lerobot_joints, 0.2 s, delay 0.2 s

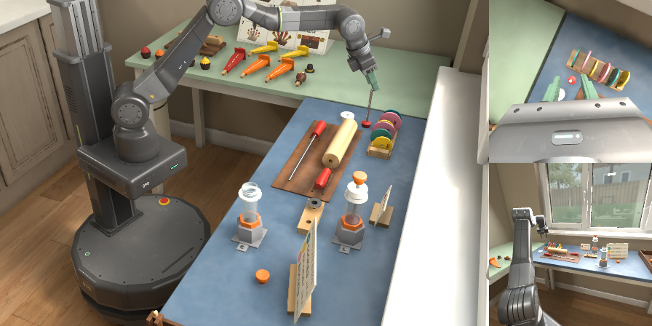R joints -47 52 38 0 62 1, 636 519 161, 32 34 -88, 72 -69 0, 40. Torso joints 284. Camera 1196 -822 852, -51 63 -58, 78 63 0
{"j1.pos": -46.9, "j2.pos": 51.6, "j3.pos": 38.5, "j4.pos": -0.2, "j5.pos": 62.0, "j6.pos": 1.0, "grip.pos": 36, "t1.pos": 284.2}

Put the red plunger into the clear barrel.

{"j1.pos": -46.9, "j2.pos": 52.5, "j3.pos": 41.7, "j4.pos": 0.0, "j5.pos": 57.9, "j6.pos": 0.4, "grip.pos": 0, "t1.pos": 284.2}
